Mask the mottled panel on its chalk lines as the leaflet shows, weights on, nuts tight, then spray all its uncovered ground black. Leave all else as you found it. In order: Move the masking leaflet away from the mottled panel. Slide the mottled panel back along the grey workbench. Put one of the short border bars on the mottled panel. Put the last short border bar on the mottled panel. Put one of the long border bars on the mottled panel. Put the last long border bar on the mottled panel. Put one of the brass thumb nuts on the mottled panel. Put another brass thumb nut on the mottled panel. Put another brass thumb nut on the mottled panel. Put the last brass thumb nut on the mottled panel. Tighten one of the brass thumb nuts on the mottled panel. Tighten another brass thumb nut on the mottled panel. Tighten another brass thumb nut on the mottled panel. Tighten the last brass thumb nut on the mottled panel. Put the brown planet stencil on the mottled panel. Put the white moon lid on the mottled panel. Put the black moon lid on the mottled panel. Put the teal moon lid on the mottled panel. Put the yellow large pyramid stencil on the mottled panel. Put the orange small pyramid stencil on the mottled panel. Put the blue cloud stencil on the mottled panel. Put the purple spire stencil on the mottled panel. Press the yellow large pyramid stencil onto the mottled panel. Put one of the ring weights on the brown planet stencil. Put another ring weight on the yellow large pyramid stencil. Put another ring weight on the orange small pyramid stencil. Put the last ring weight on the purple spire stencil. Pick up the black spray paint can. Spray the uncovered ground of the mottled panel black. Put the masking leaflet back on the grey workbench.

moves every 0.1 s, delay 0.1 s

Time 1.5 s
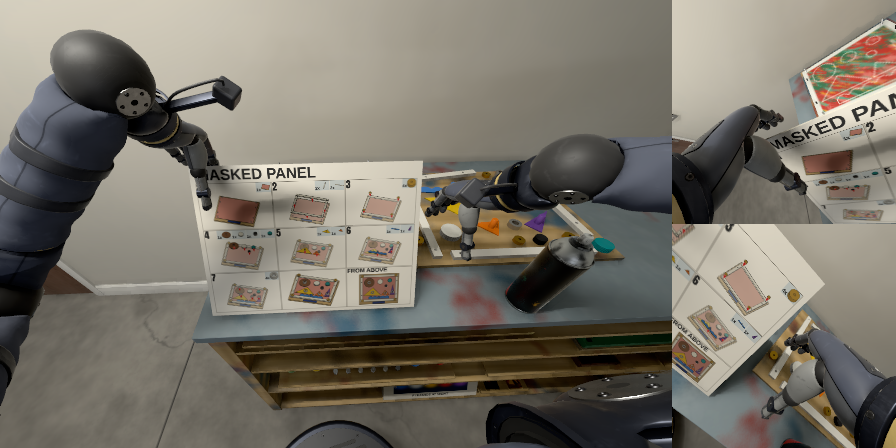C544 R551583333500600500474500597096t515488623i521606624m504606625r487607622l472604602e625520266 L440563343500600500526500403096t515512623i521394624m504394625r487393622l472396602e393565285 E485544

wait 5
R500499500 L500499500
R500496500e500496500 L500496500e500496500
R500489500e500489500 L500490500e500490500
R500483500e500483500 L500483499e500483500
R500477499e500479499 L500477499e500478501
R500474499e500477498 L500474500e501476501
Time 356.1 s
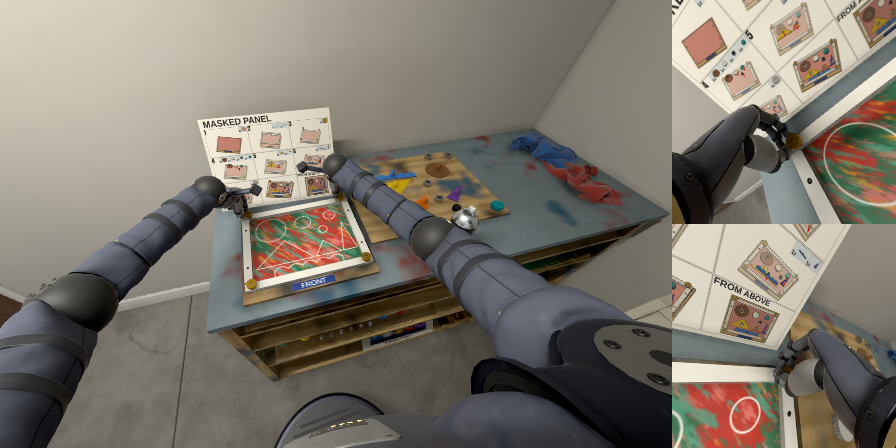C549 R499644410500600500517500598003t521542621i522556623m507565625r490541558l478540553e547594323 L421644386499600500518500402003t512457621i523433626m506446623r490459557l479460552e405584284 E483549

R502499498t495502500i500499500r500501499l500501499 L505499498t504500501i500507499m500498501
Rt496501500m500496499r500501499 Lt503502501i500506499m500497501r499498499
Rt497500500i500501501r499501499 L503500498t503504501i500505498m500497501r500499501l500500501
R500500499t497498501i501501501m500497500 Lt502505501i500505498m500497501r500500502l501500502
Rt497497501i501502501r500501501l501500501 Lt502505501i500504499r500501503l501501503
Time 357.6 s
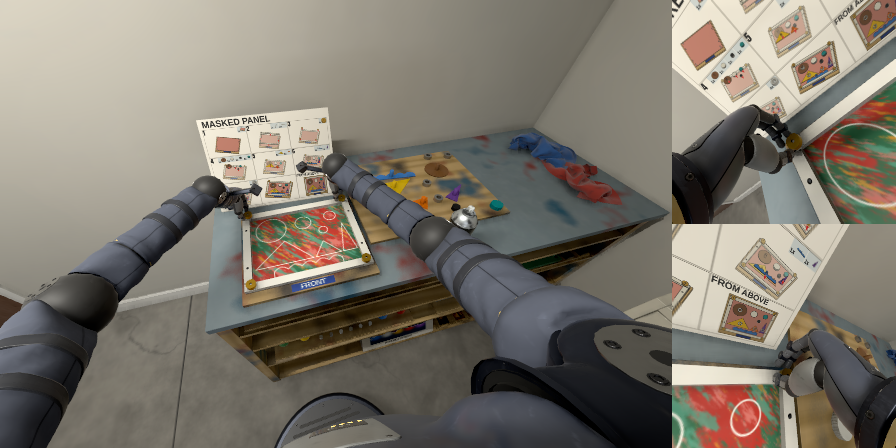C549 R498644410500600500517500599010t516535624i524558626m507563626r490540563l479540557e546594323 L422643386500600500517500402012t515464624i523432626m506442624r490459560l479460555e405584284 E483549

Rr500500501 Lt500501500r500500502
Rm500499500l500500501 L502500498l500500502
Rt499499500 Li500505499
Lt501498500i500506499
Lt500503501i500508499m501497501r500501503l500501503
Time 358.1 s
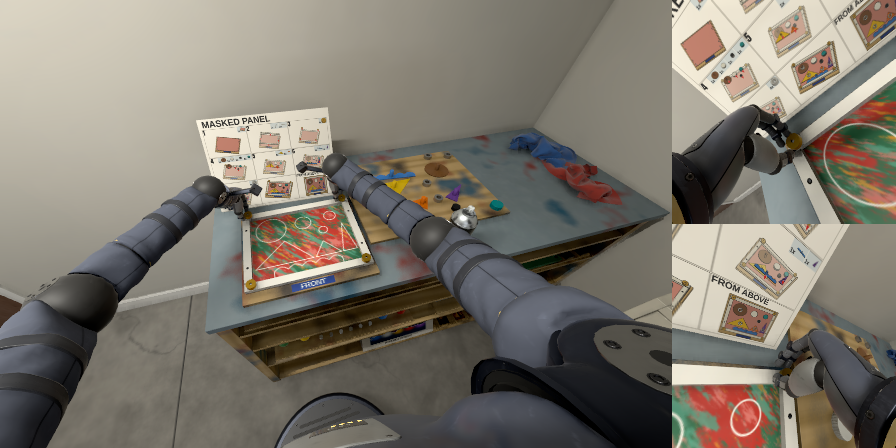C549 R498644410500600500517500599011t516534624i524558626m507563626r490540565l478539559e546594323 L422643386500600500517500402014t515466624i524432626m506441624r490459562l479460557e405584284 E483549

Li500509499
Li500510499r500500502l500500502
Lt500501500i500511498m500499500r500500501
Li499511497r500500501
Li499512496
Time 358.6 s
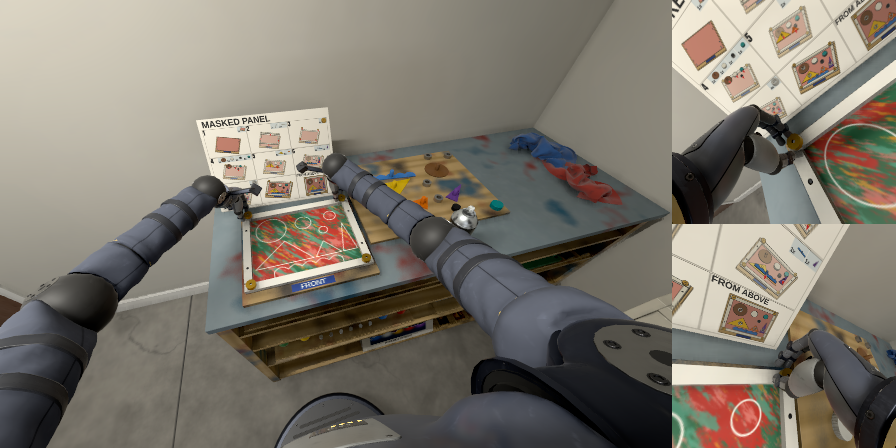C549 R498644410500600500517500599012t516534624i524558626m507563626r490540565l478539559e546594323 L421643386500600501517501402017t515468625i525433627m507439625r490460565l478461559e405584284 E483549

Li498513496
Li498513496
Li498514496
hold
Li498514495
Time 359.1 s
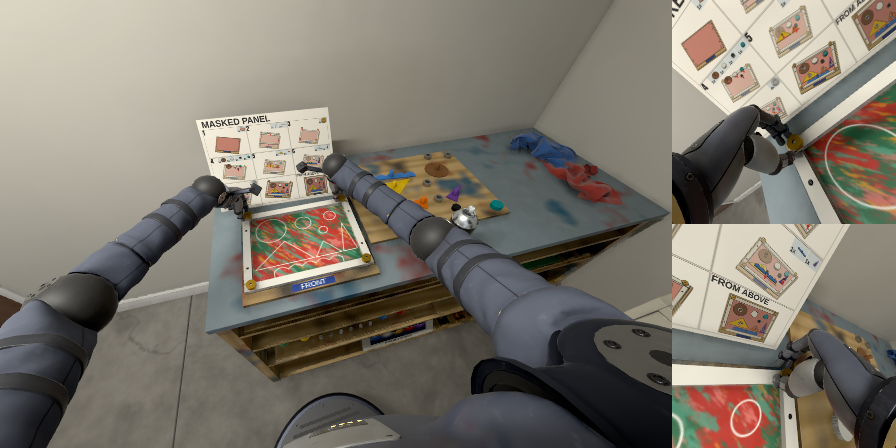C549 R498644409500600500517500599012t516533624i524558626m507563626r490540565l478539559e546594323 L421643386500600501518501402016t515468624i524435626m506438625r490460566l478461560e405584284 E483549

Li498514495
L501498499500500500500
Rt499499500i500503500
hold
Rt499501500i500499500 L502499498
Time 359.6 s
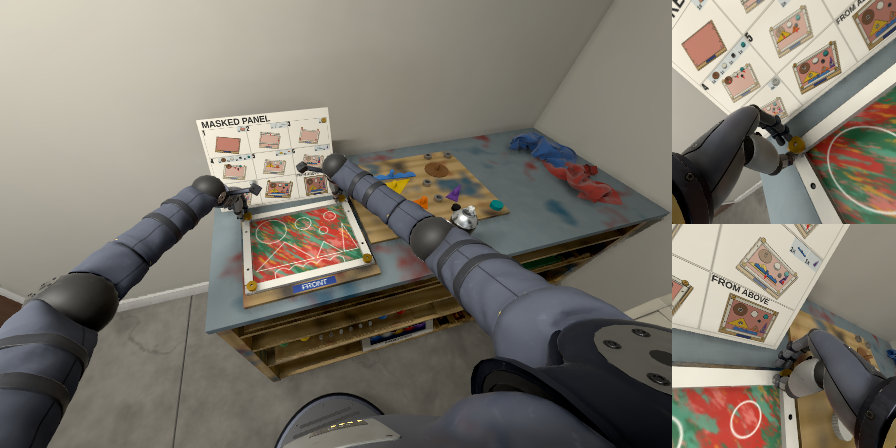C549 R498644409500600500517500598013t516533624i524559626m507562626r490540565l478539559e546594323 L421643386499600501517501402015t515469624i524440625m506438625r490460566l478461560e405583284 E483549

Rt499500500i500501500 Lt501501500i499507497m500498500
Rt499499500i500502500m500501500 L503499497t501510500i500498498m500490500
R501499499500499500500t499494500i500507500m500505500r500500501 L504500496500499500500t501511499i500496498
Rt499491500i500510500m500508500l501500501 Lt500509500i499495499
Rt499491500i500509500m500508500r500500501 L503500498499500499500t500502500i499496500
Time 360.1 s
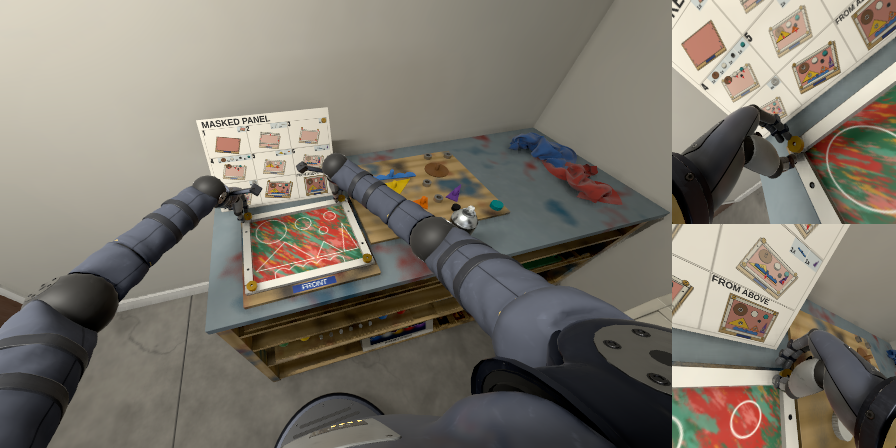C549 R498644410500600500517500599017t516531624i524563626m507563626r490540565l478539559e546594323 L421643386499600501518501402028t515476624i524436624m506431625r490460566l478461560e405584284 E483549

Li499496500
L501500500500499500500i500497501
R502500499 L502500500i500497501
R505499497 L504500501i501498501
R507499496 L506500502i501499501
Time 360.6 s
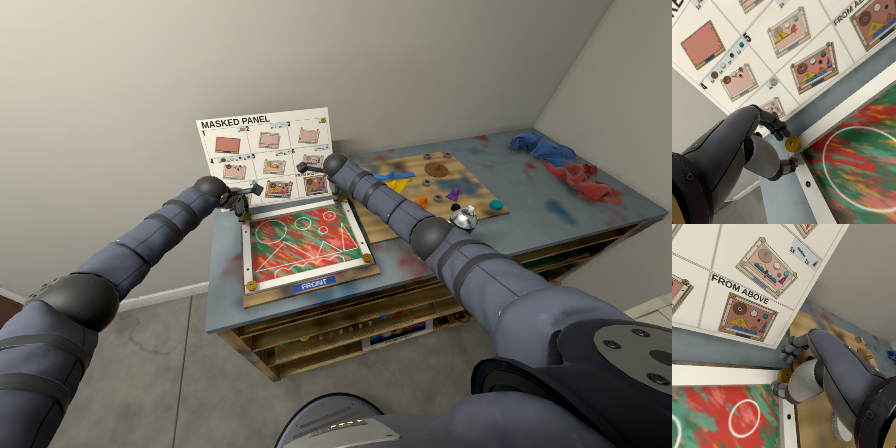C549 R498644409500600500516500599034t514522624i524572626m507571626r490540566l479539560e547594323 L422643386500600500519500402034t515478624i523430624m506428625r490460566l478461560e405584284 E483549

R507500497500499500500 L507500502
R505500498500485500500 L505500501500485500500
R501500499500466500500 L502500500500465500500
R502500500500456500500 L501500500500456500500
R502500500500456501500 L501499501500456500500
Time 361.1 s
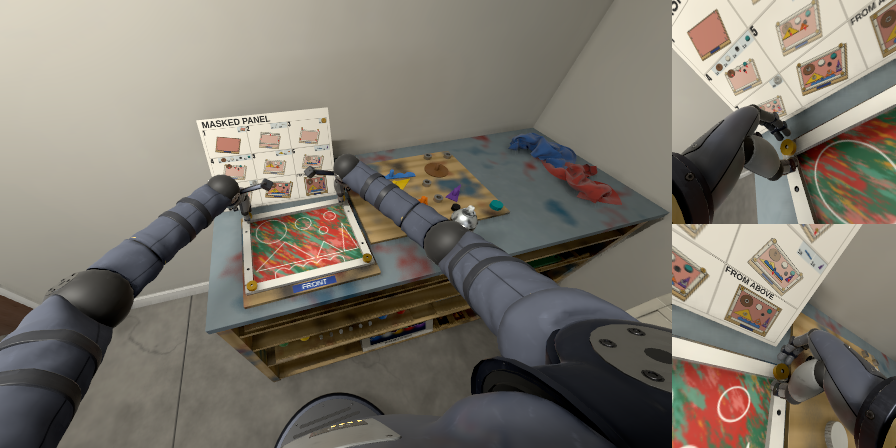C549 R501644408501600500492500600034t514522624i524572626m507571626r490540566l479539560e555596322 L425644386500600500542500409035t515478624i524429625m506428625r490460566l478461560e411584287 E483549

R501499501500465501500 L501499501500465501500
R500499501500482501500 L500500499500482501500
hold
hold
hold
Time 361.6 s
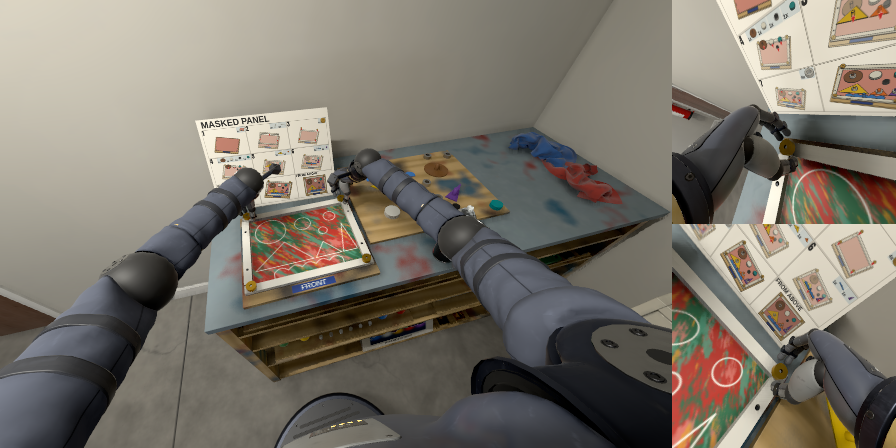C549 R501644408500600500445500584034t514522624i524572626m507571626r490540566l479539560e560593323 L425644386500600500580500440035t515478624i524429625m506428625r490460566l478461560e424582293 E483549

hold
hold
R500501500 L501500502
R500501500
hold
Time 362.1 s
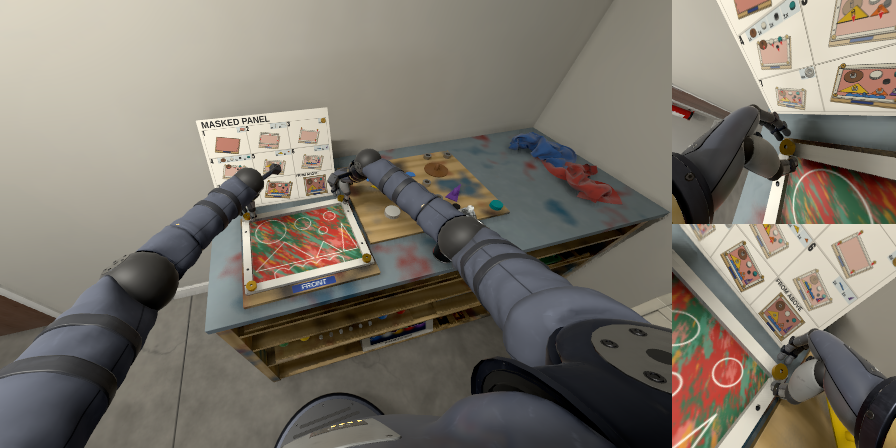C549 R501644408500600500446500584034t514522624i524572626m507571626r490540566l479539560e560593323 L425644387500600500580500440035t515478624i524429625m506428625r490460566l478461560e425582293 E483549

hold
hold
hold
hold
hold
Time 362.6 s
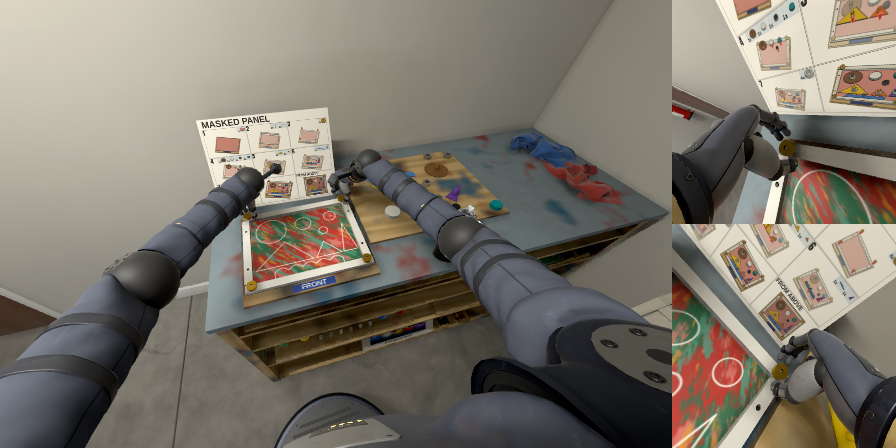C549 R501644408500600500446500584034t514522624i524572626m507571626r490540566l479539560e560593323 L425644387500600500580500440035t515478624i524429625m506428625r490460566l478461560e425582294 E483549

hold
hold
hold
hold
hold
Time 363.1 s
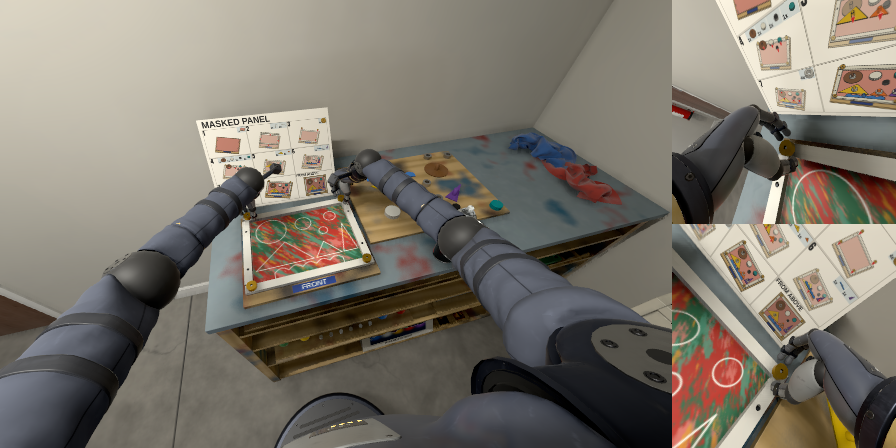C549 R501644408500600500446500584034t514522624i524572626m507571626r490540566l479539560e560593323 L425644387500600500580500440035t515478624i524429625m506428625r490460566l478461560e425582294 E483549

hold
L499500499
Rt501505500i500495500m500495500 L498500498t500496500i500504500m500504500
Rt501506500i500494500m500494500 L498500498t500495500i500505500m500505500
Rt500506500i500494500m500494500 Li500505500m500505500
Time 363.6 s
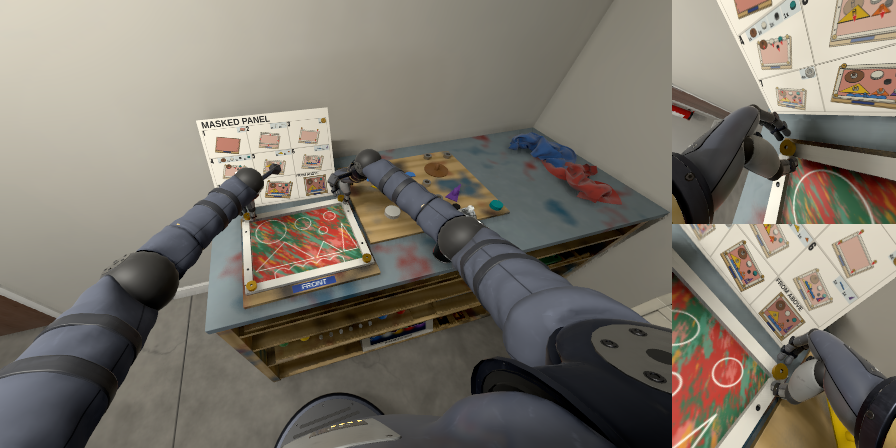C549 R501644408500600500446500584032t515523624i524571626m507570626r490540566l479539560e560593323 L425644386500600500580500440033t515477624i524430625m506429625r490460566l478461560e424582293 E483549

Rt500505500i500494500m500494500 Lt499496500i500505500m500505500
Rt500504499i500498499m500498499 Lt499496500i500505500m500505500
Rt501512496i499495498m499495497r500500498l500500498 Lt500496500
Rt502520493i499492497m499492495r500500497 Lt501494498i499503499m500502499
Rt502520493m499491496l501500497 Lt502483495i499508497m499506497r500500498l501500498
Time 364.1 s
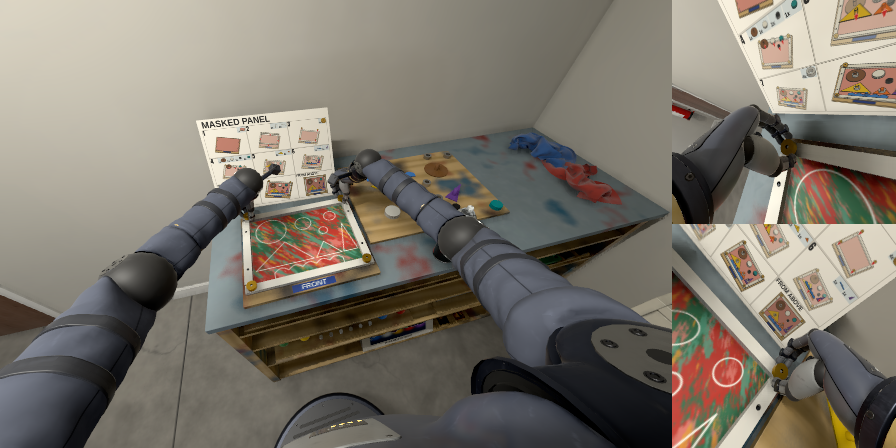C549 R501644408500600500446500584020t515528624i523563625m507564625r490540566l479539559e560593323 L424644386500600500580500440021t515472625i524436626m506437625r490460566l478461560e424583293 E483549

R500499500500503500500t502524492i499490497m500489496r500500497 L500500500500503500500t503475491i498512496m499510495r500500497
R500499500500517500500t502527490i498488496m500488495r500500497l501500498 L500500500500517500500t502477492i498511496l501500497e478502493
R500499500500533500500t502523492i498490497m500489496l500500498 L500500500500533500500t502477492i498512496r500500497
R500499500500540499500t502516495i499494498m499492497r500500497l500500498 L499500500500540500500i498513496m500508497r500500497l501500498
R500499501500539499500t505517494m499490496l500500498 L500499500500539500500t498479493r500500497l500500498
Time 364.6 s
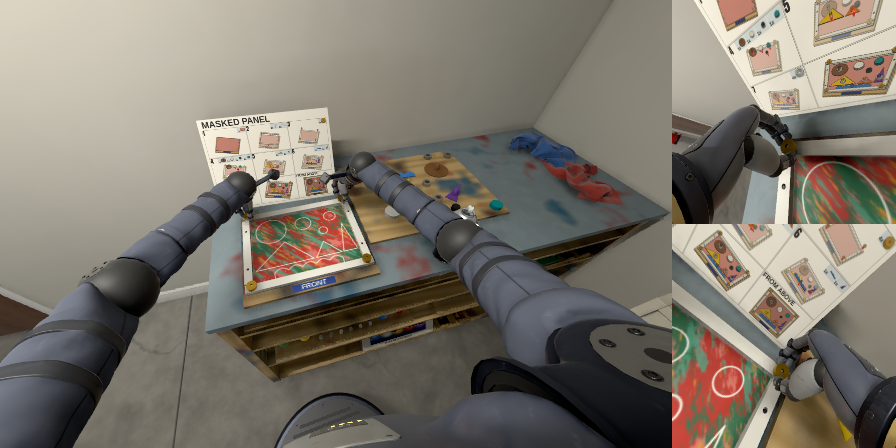C549 R501644408500600499468501595017t512530624i524561624m507564625r490540561l479539555e558595322 L424644386499600500562500422017t518470624i523436625m505439624r490460563l479460557e416584290 E483549

R502499501501525500500t508518494m498488495r500501497l500501498 L500499500500525500500t495480493m501506498r500500497l500500498
R502499501501509500500m499487494l500501498 Lt491482494m501504498l500500498
Rt511518495r500501498l500501498 Lt489483494i499513496m501502499r500499497l500499498
Lt487485495i499512497l500499498
Rt512518495m499489496r499501499l500501499 Lt487486495m501502499l500499498
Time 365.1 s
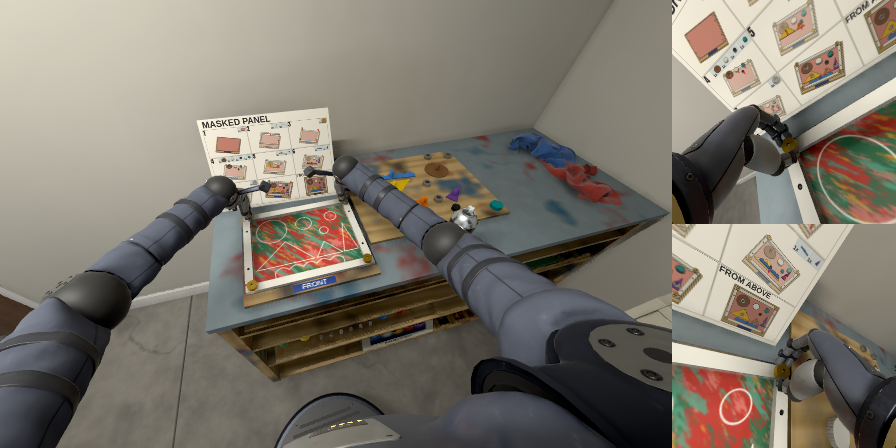C549 R501644408500600500505500600016t509531623i525560624m506565625r490541557l479541552e553597321 L424644386499600500530500405016t523469624i523435626m505441624r490460559l479460553e408585286 E483549

Lt487486495r500499499
Rt513517495i498496499r499501499 Lt489487495i498512496m501501499l500499499
Lt489488496i499511497r499499499
Lr499499499
Rt512520493i497494498m500488495r500501500 Lm501501500r499499499
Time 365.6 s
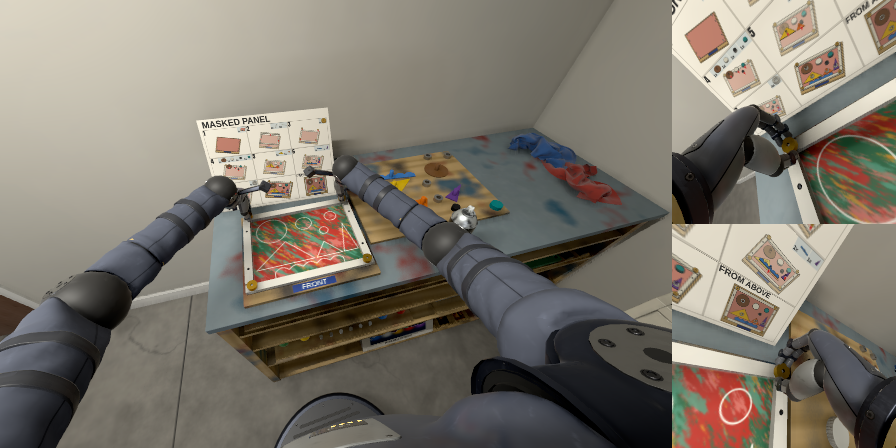C549 R501644408500600500505500600017t511530624i524560624m506565625r490542556l478542551e553596322 L424644386499600500530500405017t515469624i524435626m506440624r490459557l478458551e408585286 E483549

R501500501500500500500t512528489i497490496m500484493 Lt501490498i498512496m500502500r500498499
Rt513529488 Lt503491498
Rt513531487i497487495m499481492 Lt503492498i498510497m500501500
R501499500500503500500 Lt503493499i498509498m501499500
R501499500500515500500 Lt503495499i498508498
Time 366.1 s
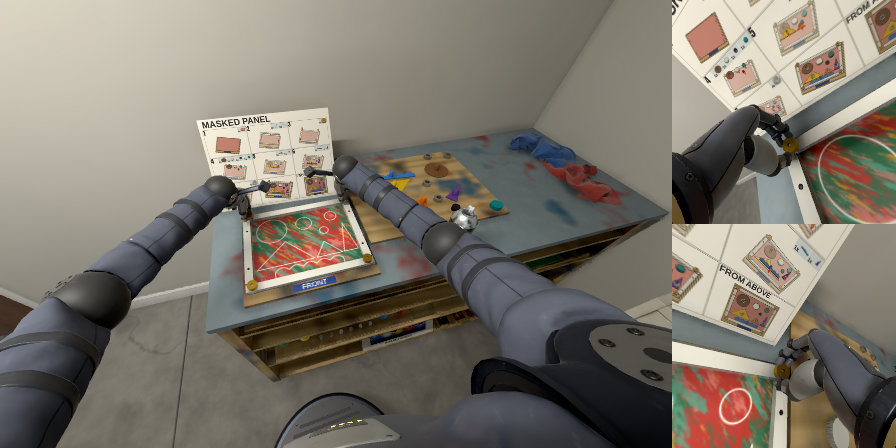C549 R501644408500600500505500600016t512531624i524560624m506564625r490543556l478542551e553596322 L424644386499600500530500405014t510467623i525435626m506441624r490457556l478458551e408585286 E483549

R501500501500528500500t514530487i497488496m500482492e477494504 Lt503496499m500498500
R501500500500534500500 Lt503497500i498508498m500498501r500500501
R501500500500533500500t515529488i498489496m500483492 Lt504498500i498507498r500501502l501500501
R502499499500521500500t496522491m501484494 Ll501501501
Rt492508498i499493498 Lm500501499l501501501
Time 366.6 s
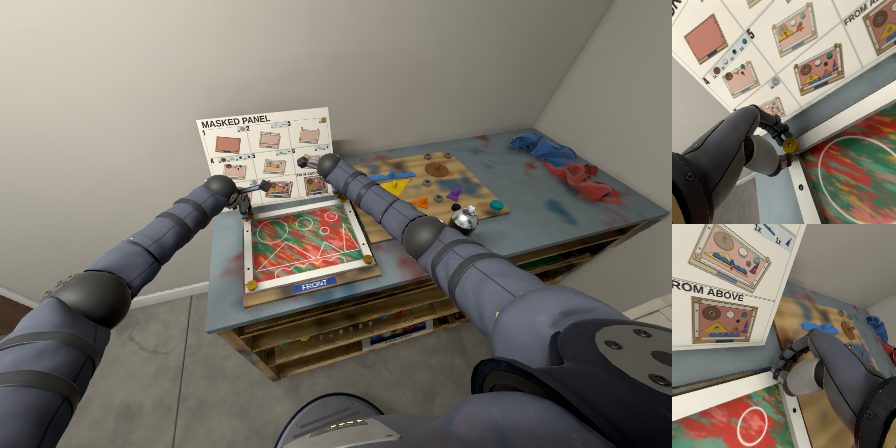C549 R502644409500600500549500587000t526548618i522556623m505560624r490543556l478542551e541593323 L425644386500600500529500404017t511469624i524436626m506439625r490457557l478458551e408585286 E483549

R498499496499501500500t492505499i499493498m500490496 Lt505496499r500500501l500501501
R498499496499500500500t493503499i499493498m499491496 Ll500500501
Rt492501500i500494498m499492497 Lr500501502l500500502
R500499499500500500500t492497502i500496499m500494498
Lt505495499
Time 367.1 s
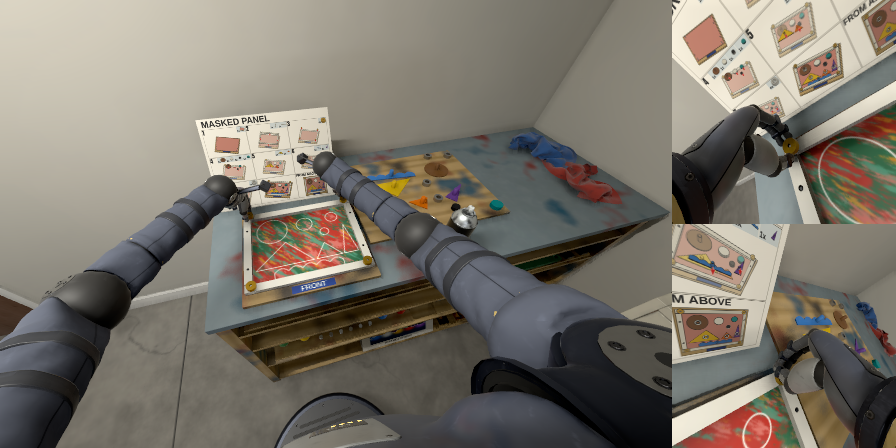C549 R502644409500600500555500584000t524548619i523557624m506560625r490543556l478542551e538592323 L424644386500600500529500404018t512470624i524436626m506440624r490458559l478459553e408585285 E483549

Rm500494498
Rt493500500 L500499499
Lt504496500
Rt493497501i500498500m500497499 Lt502498500i500503499
Rt492488503i500505501m500504500r500498503l501498502 Lt500500499i500499500
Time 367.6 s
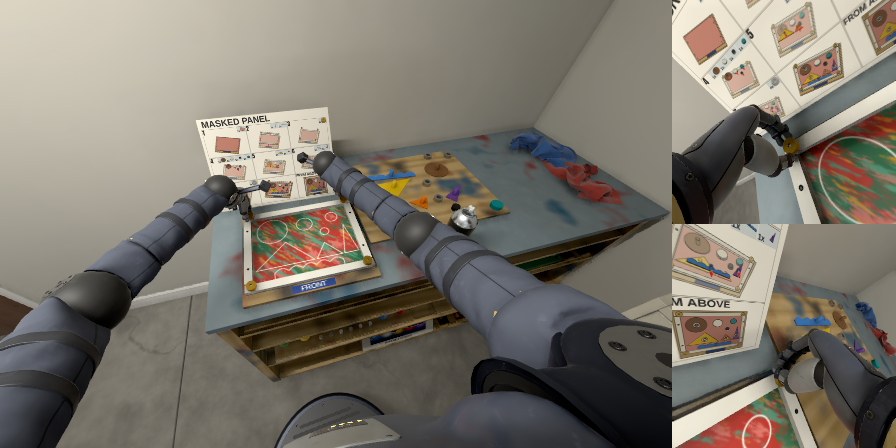C549 R502643409501600501555499583000t524546621i523557624m506558625r490543556l478542551e538591323 L424644386500600500529500404018t513470624i524436626m506440624r490459560l478459554e408585286 E483549

Rt491480504i501512501m500511500r500497507l500499505 Lt500501500i500498500m500498500
Rt492477503m500512500r500498508l501498507 Lt500503500i499497500m500496500
Rt491476503i500510500m500509500 Lt500504500i500496500m500495500
R502503496t490478502r500501503l501499504 L501499500t501506500i500494500m500492501r500500502l500500501
Rt495491500r500500502l500500502 Lt502504500i500496500m500493501l500500502
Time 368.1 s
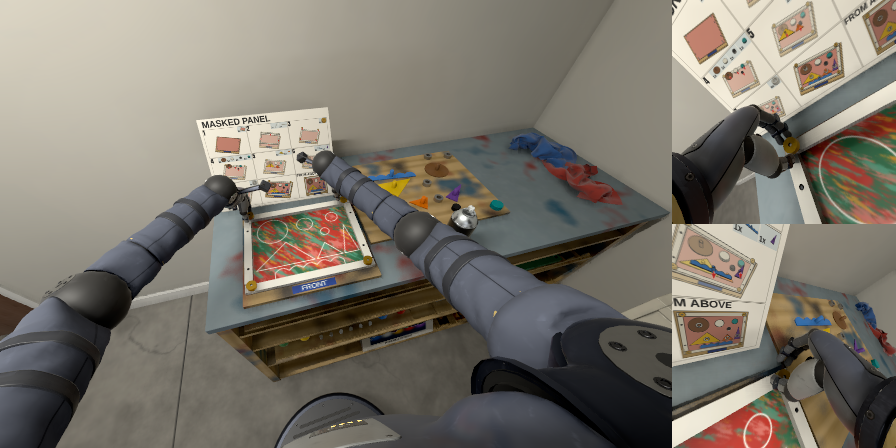C549 R502643409501600500555499583029t517525624i524569625m507570625r490540564l479539558e538591324 L424644386500600500529500404024t512473624i524432626m506436624r490459560l478459554e408585286 E483549

Rt500501500
R498500500t502505500 L499500499t501501500r500500502l500500502
R498500500t502505500 L499500499t501501500m500499500r500500502
Lr500500502l500500502
Lr500500502
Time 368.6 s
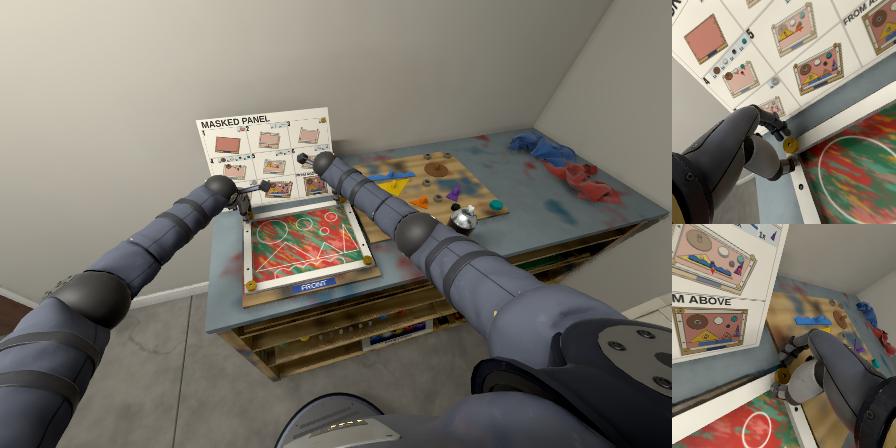C549 R502643409500600500555500584035t514521624i523571625m507571625r490540566l479539560e538592323 L424644386499600500529500404033t514477624i524428626m506429625r490459563l478459557e408585286 E483549

hold
Ll501501501
Lr500501501
hold
Lr500501501l500501501
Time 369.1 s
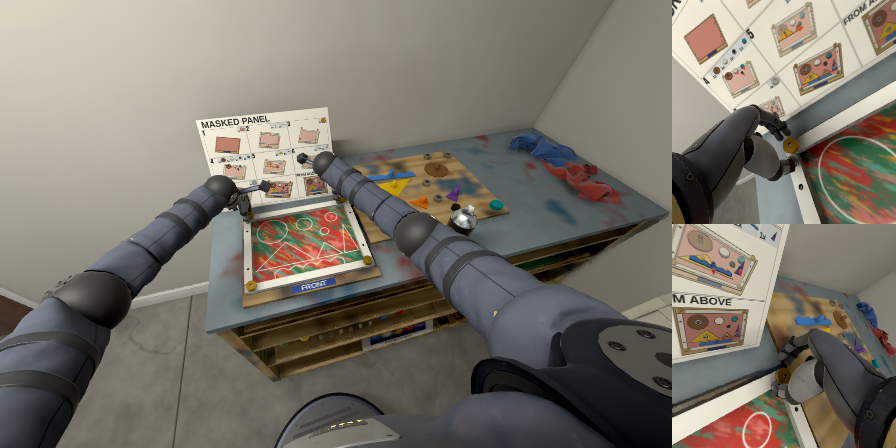C549 R502643409500600500555500584034t514522624i523571625m506571625r490540566l479539560e538592323 L424644386500600500529500404034t515477624i524428626m506429625r490459565l479460559e408585286 E483549

R499499499
L499499499
R500500500500499500500
R500500500
hold
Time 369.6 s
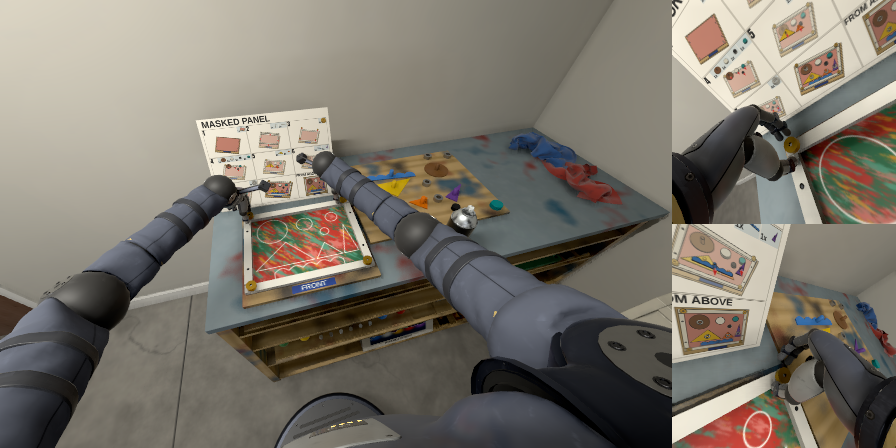C549 R502643409500600500554500584034t514522624i523571625m506571625r490540566l479539560e538592323 L424643386499600500529500404034t515477624i524428626m506429625r490460566l478461560e408585286 E483549

hold
hold
hold
L500500500
hold
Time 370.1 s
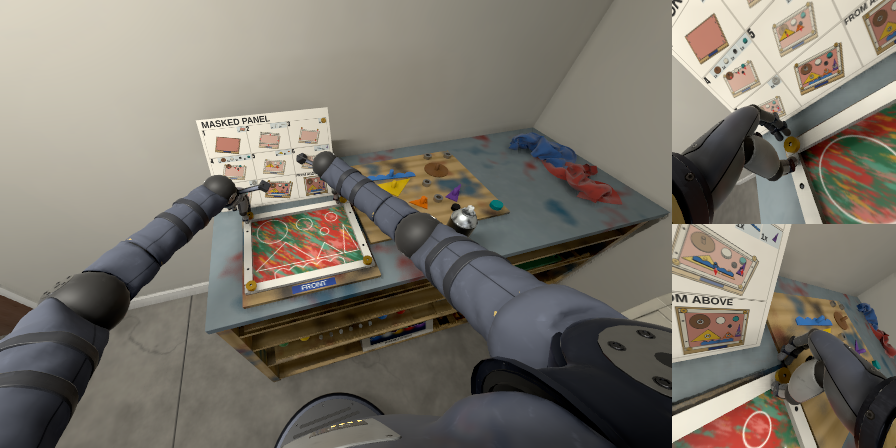C549 R502643409500600500554500584034t514522624i523571625m507571625r490540566l479539560e538592323 L424643386500600500529500404034t515477624i524428626m506429625r490460566l478461560e408585286 E483549

hold
hold
hold
hold
hold
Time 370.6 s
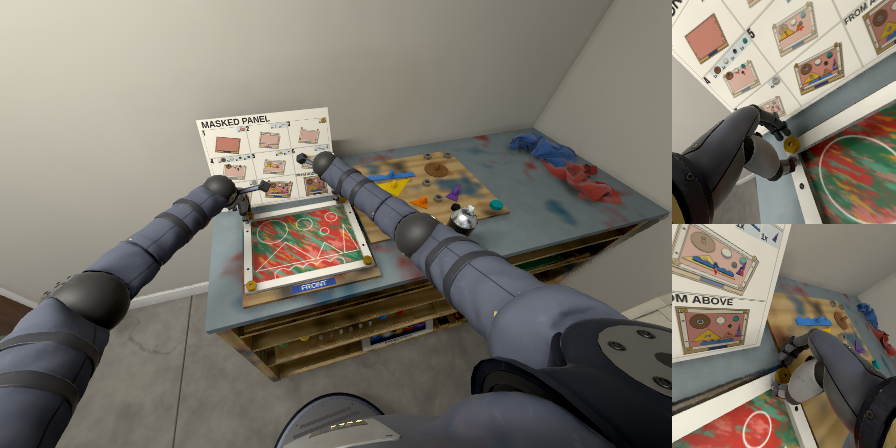C549 R502643409500600500554500584034t514522624i523571625m506571625r490540566l479539560e538592323 L424643386500600500529500404034t515477624i524428626m506429625r490460566l478461560e408585286 E483549

hold
hold
hold
hold
hold
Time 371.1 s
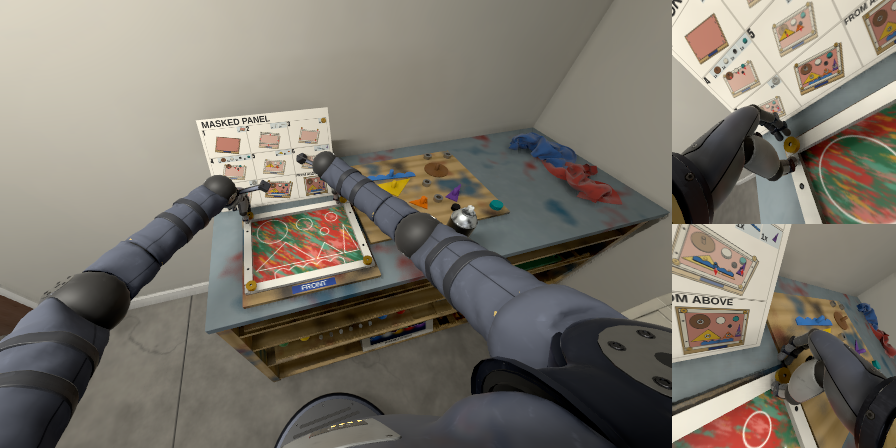C549 R502643409500600500554500584034t514522624i523571625m506571625r490540566l479539560e538592323 L424643386500600500529500404034t515477624i524428626m506429625r490460566l478461560e408585286 E483549

hold
hold
hold
hold
hold
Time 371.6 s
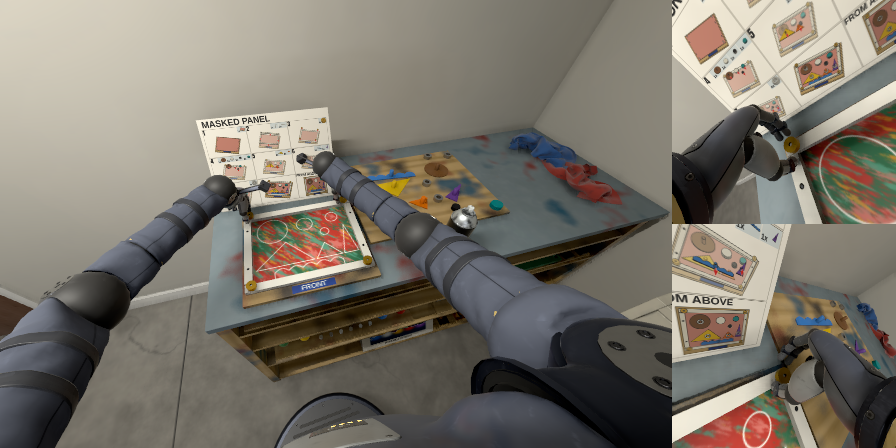C549 R502643409500600500554500584034t514522624i523571625m506571625r490540566l479539560e538592323 L424643386500600500529500404034t515477624i524428626m506429625r490460566l478461560e408585286 E483549

hold
hold
hold
hold
hold
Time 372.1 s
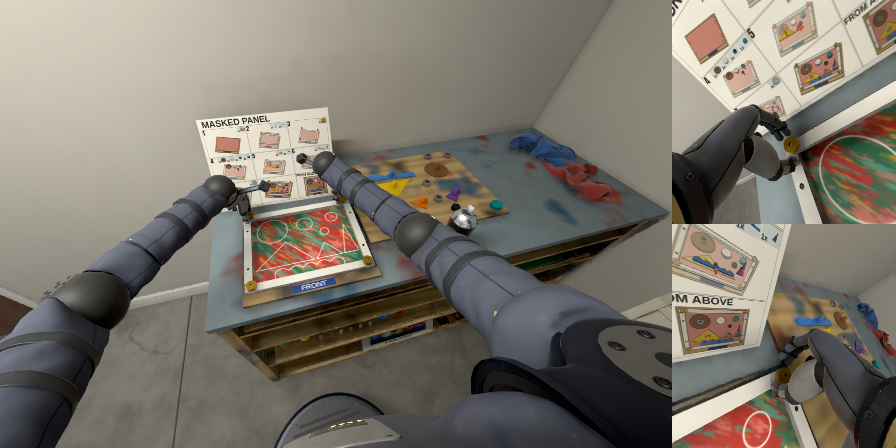C549 R502643409500600500554500584034t514522624i523571625m506571625r490540566l479539560e538592323 L424643386500600500529500404034t515477624i524428626m506429625r490460566l478461560e408585286 E483549

hold
hold
hold
hold
hold
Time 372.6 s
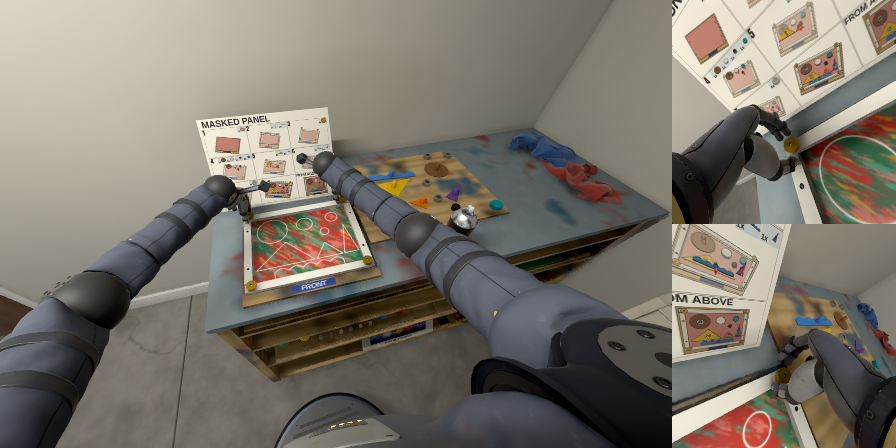C549 R502643409500600500554500584034t514522624i523571625m506571625r490540566l479539560e538592323 L424643386500600500529500404034t515477624i524428626m506429625r490460566l478461560e408585286 E483549

R499489498 L500488500
R498477497 L499475498
R498464498 L494462489500501500500
R500458499 L487457478500502500500
R500462500 L480457467500503499500
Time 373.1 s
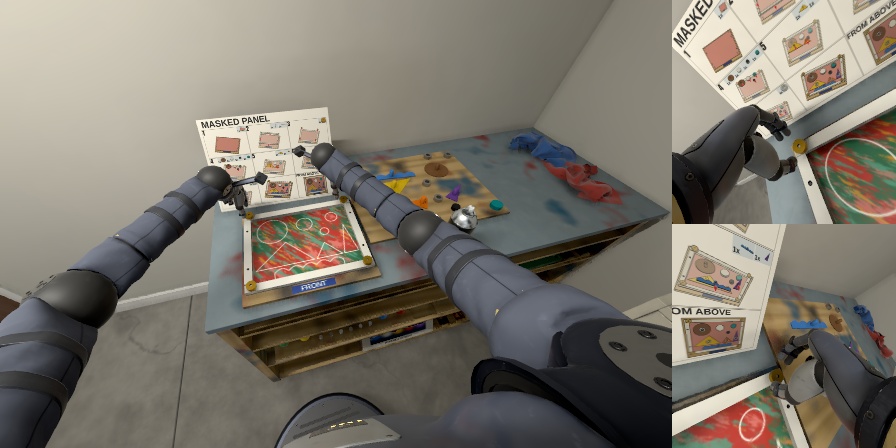C549 R501634408500600500554500584034t514522624i523571625m506571625r490540566l479539560e539590324 L423634384499600500529500404034t515478624i524428626m506429625r490460566l478461560e403582284 E483549

R499474500 L475463458499504499500e454488467
R499486500 L473468454499504500500e455487462
L472471452499504500500
L472473451499505499500
L472473451499505499500
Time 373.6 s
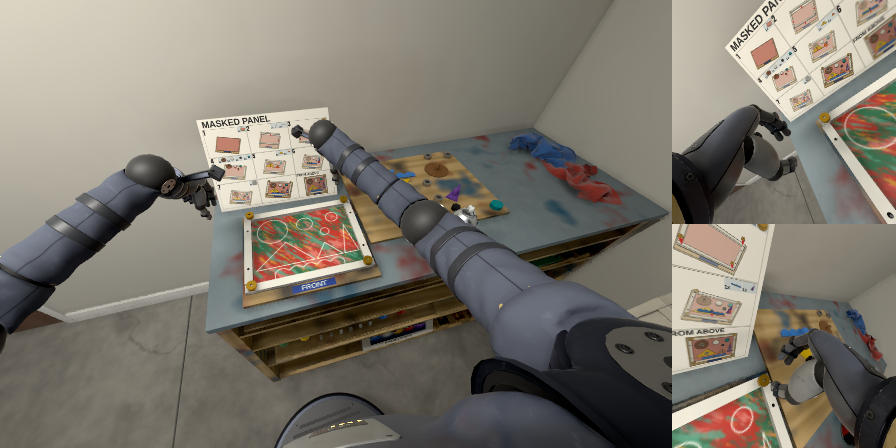C549 R501622408500600500554500584034t514522624i523571625m506571625r490540566l479539560e540586327 L410614362499600501523501403034t515478624i524428626m506429625r490460566l478461560e380576266 E483549

L472473451499504500500
L471473451499504500500
L471472451499505499500
L472472452499505499500
L472473452499504500500
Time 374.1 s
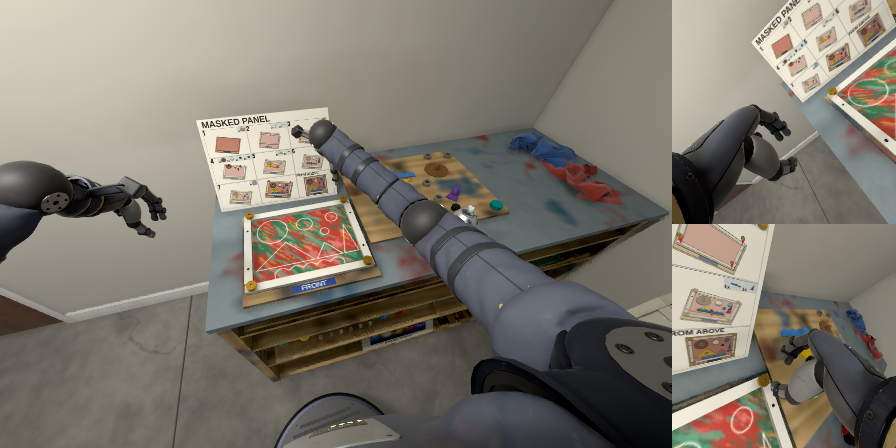C549 R501622408500600500554500584034t514522624i523571625m506571625r490540566l479539560e540586327 L395599336500600501514501401034t515478624i524428626m506429625r490460566l478461560e365568240 E483549

L472473451499504500500
L472472451499505499500
L471472451499505499500
L471472452499504499500
L471472452499504500500
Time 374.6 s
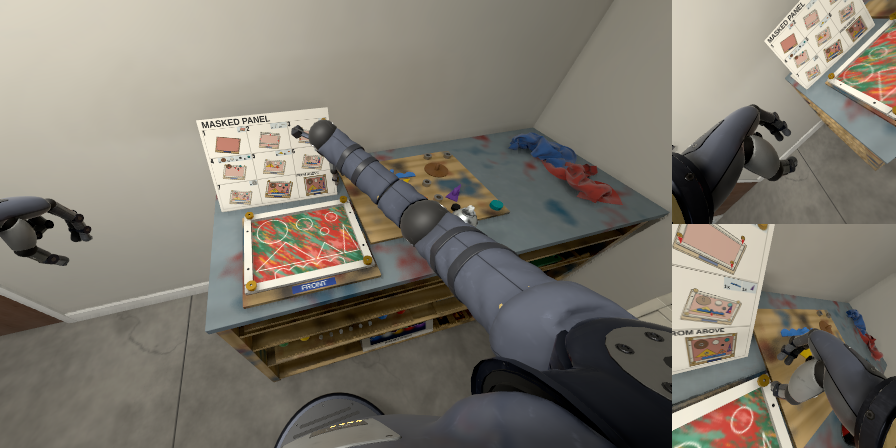C549 R501622408500600500554500584034t514522624i523571625m506571625r490540566l479539560e540586327 L380584309500600501506501400034t515478624i524428626m506429625r490460566l478461560e361555210 E483549

L472471452500505500500
L472472452500505499500e516483454
L473473454500504499500e517488462
L475476458499503500500
R500500500 L481482468499503500500
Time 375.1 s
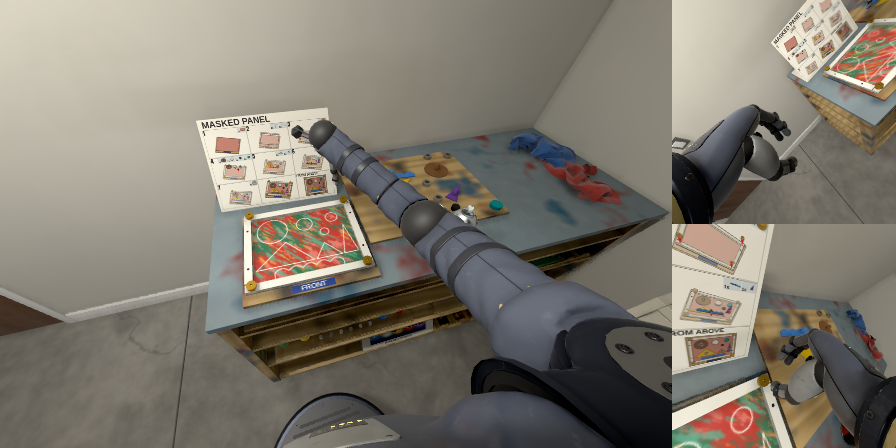C549 R501622408500600500554500584034t514522624i523571625m506571625r490540566l479539560e540586327 L365569283500600501498501400034t515478624i524428626m506429625r490460566l478461560e369543183 E483549

L488487480
L494494490
hold
hold
hold
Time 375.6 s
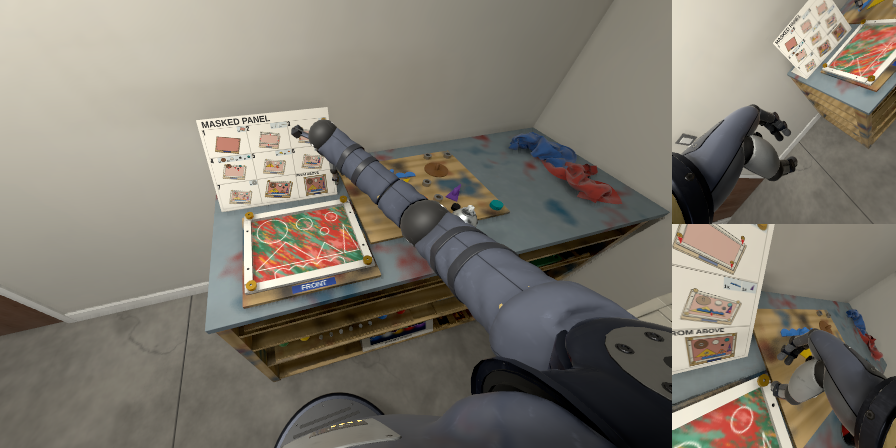C549 R501622408500600500554500584034t514522624i523571625m506571625r490540566l479539560e540586327 L359563273500600500495500400034t515478624i524428626m506429625r490460566l478461560e373541177 E483549

hold
hold
hold
hold
hold
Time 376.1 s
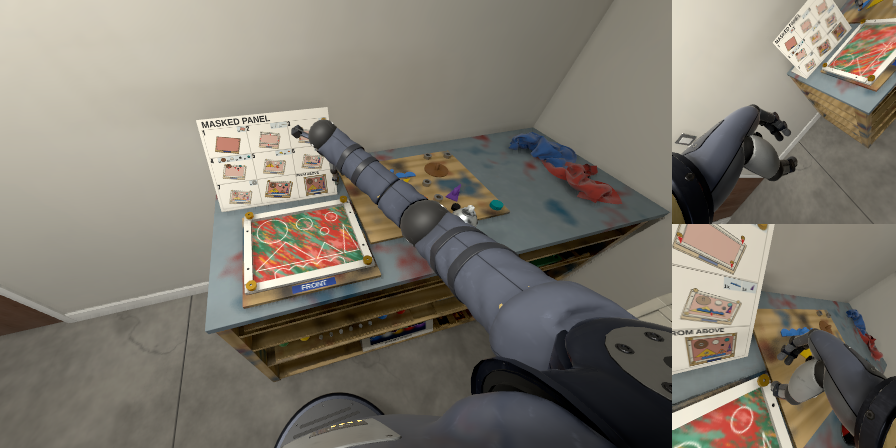C549 R501622408500600500554500584034t514522624i523571625m506571625r490540566l479539560e540586327 L359563273500600500495500400034t515478624i524428626m506429625r490460566l478461560e373541177 E483549

hold
hold
hold
hold
hold
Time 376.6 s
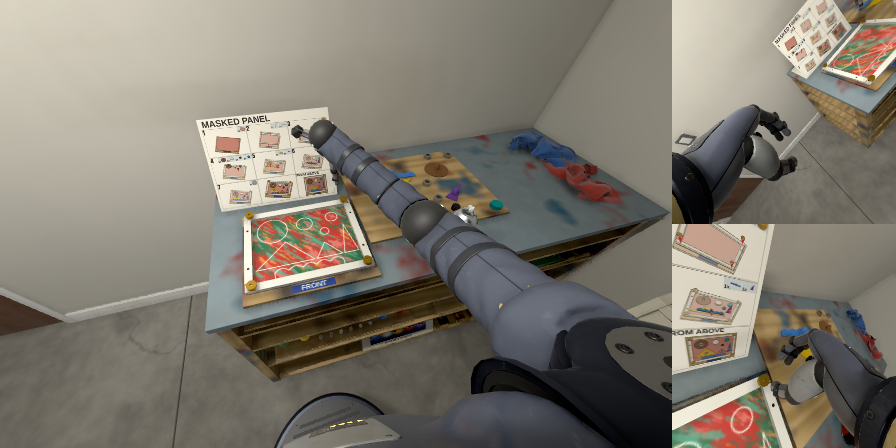C549 R501622408500600500554500584034t514522624i523571625m506571625r490540566l479539560e540586327 L359563273500600500495500400034t515478624i524428626m506429625r490460566l478461560e373541177 E483549

hold
hold
hold
B500500501
B500500506
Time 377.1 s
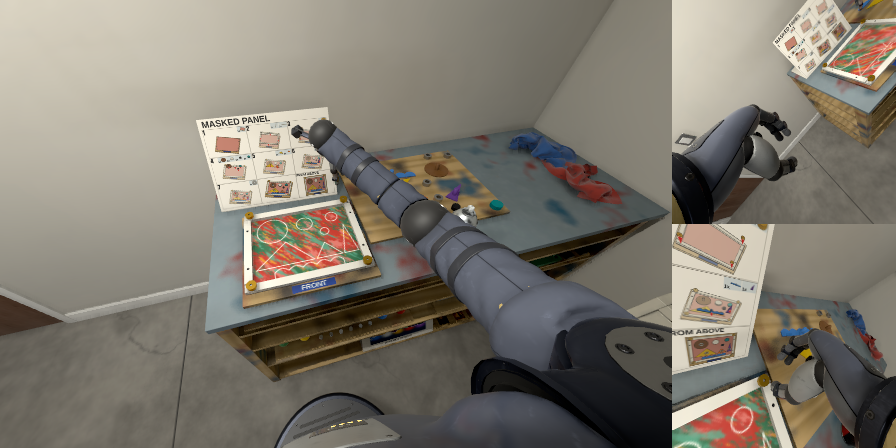C549 R501622408500600500554500584034t514522624i523571625m506571625r490540566l479539560e540586327 L359563273500600500495500400034t515478624i524428626m506429625r490460566l478461560e373541177 E483549

B500500513
B500500519
B500500525
R499500499 L499500499 B500500531
R499500500 B500500537
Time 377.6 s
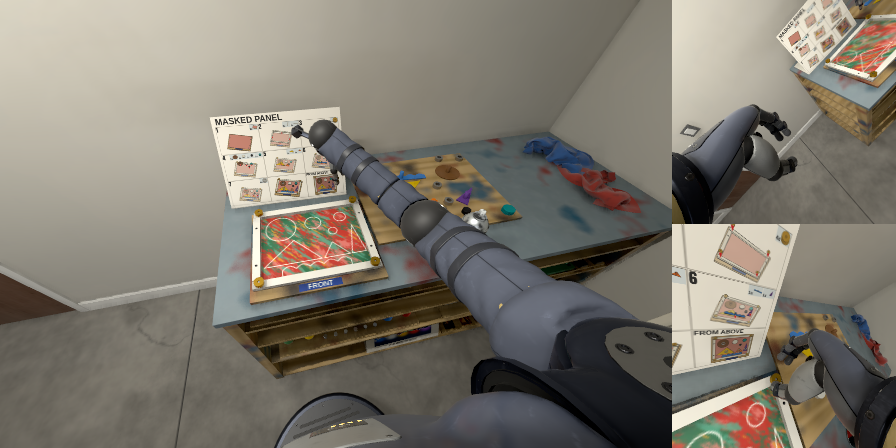C549 R501622408500600500554500584034t514522624i523571625m506571625r490540566l479539560e540586327 L359563273500600500495500400034t515478624i524428626m506429625r490460566l478461560e373541177 E483549

B500500543
R499499500 L500500499 B500500548
B500500553
B500500558
L500500499 B500500562
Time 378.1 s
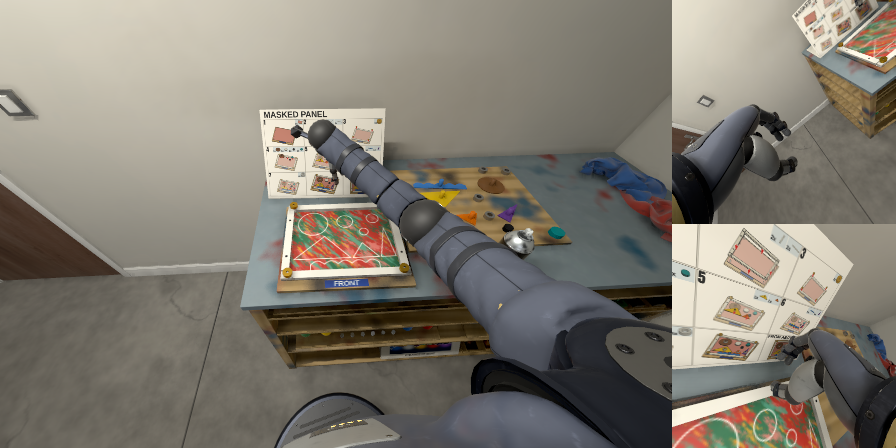C549 R501622408500600500554500584034t514522624i523571625m506571625r490540566l479539560e540586327 L359563273500600500495500400034t515478624i524428626m506429625r490460566l478461560e373541176 E483549

B500500566
R499500499 L500499499 B500500570
B500500573
B500500576
L500500499 B500500578
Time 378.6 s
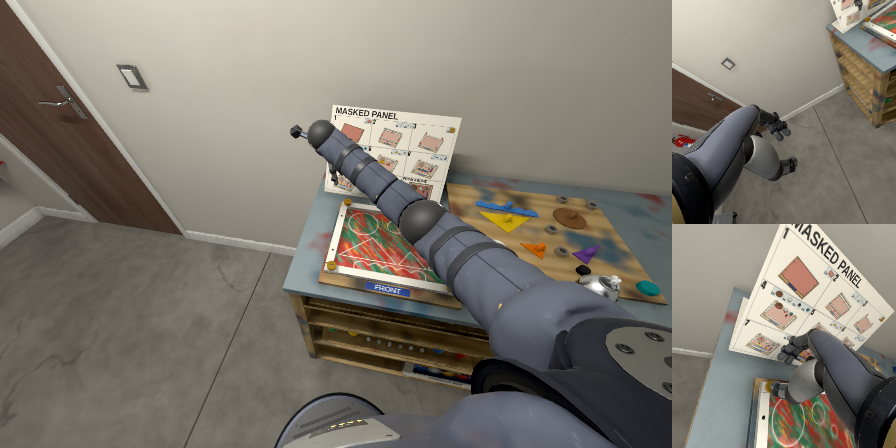C549 R500622408500600500554500584034t514522624i523571625m506571625r490540566l479539560e540586326 L359563273500600500495500400034t515478624i524428626m506429625r490460566l478461560e373541176 E483549

B500500581
B500500582
R500499500 B500500584
B500500584
B500500585
